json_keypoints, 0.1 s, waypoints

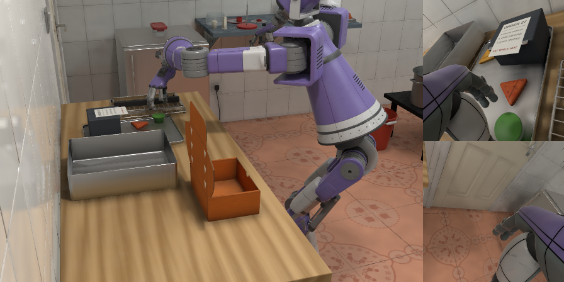R 384 -393 152, 0 0 -100, 100 0 0, 96, tips 15 -12 123, 24 105 124, 6 106 125, -10 40 66. L 565 225 77, 0 0 -100, -6 -100 0, 67, tips 15 -6 125, 24 -88 126, 6 -88 125, -10 -40 66. Base. Camera -406 1716 752, 40 -81 -43, -89 -45 0
{"right": {"points": [383.7, -393.4, 272.3, 325.8, -393.4, 152.2, 441.8, -393.5, 152.3], "thumb": [15.0, -12.3, 123.0], "index": [23.7, 105.4, 124.3], "middle": [6.1, 106.3, 125.3], "ring": [-10.0, 40.2, 66.0]}, "left": {"points": [564.9, 225.1, 196.8, 562.3, 181.6, 76.8, 567.1, 268.8, 76.8], "thumb": [15.1, -5.6, 124.6], "index": [23.9, -87.9, 125.6], "middle": [6.0, -88.0, 125.3], "ring": [-9.7, -39.9, 65.9]}, "base": [0.0, 0.0, 0.000]}

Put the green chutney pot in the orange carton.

{"right": {"points": [383.9, -393.5, 272.0, 326.0, -393.5, 152.0, 442.0, -393.6, 152.0], "thumb": [14.9, -12.0, 123.1], "index": [23.1, 105.6, 124.3], "middle": [5.9, 106.3, 125.3], "ring": [-10.2, 40.0, 66.5]}, "left": {"points": [564.8, 230.5, 178.8, 563.7, 186.8, 58.8, 565.5, 274.3, 58.8], "thumb": [15.2, -5.6, 124.8], "index": [23.8, -88.1, 125.6], "middle": [6.8, -88.0, 125.3], "ring": [-9.7, -39.9, 65.8]}, "base": [0.2, -0.4, -0.001]}
